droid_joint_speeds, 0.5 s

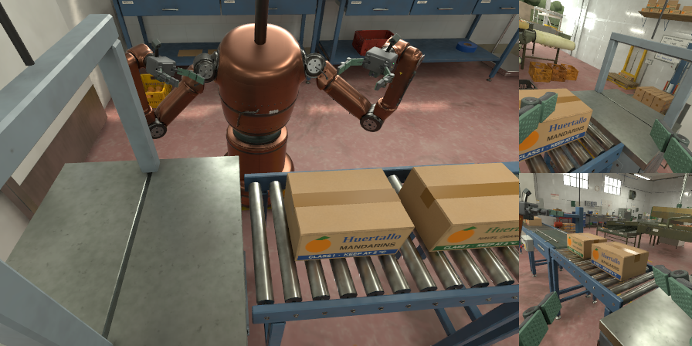R joints 27 45 65 136 -65 87 -24, 414 -278 257, 63 77 -12, 76 -56 33, 127. L joints 43 52 46 121 -80 81 -5, 551 284 324, 67 -74 -7, -74 -68 4, 129. Torso joints 111. Camera 1382 -111 740, -71 7 -71, 8 100 1

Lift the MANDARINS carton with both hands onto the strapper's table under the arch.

[0.27, 1.07, -0.71, -0.29, 0.55, -0.34, 0.43, 0.34, 0.08, 0.20, -0.23, -0.14, -0.04, -0.04, 0.54, 0.52, 0.000]
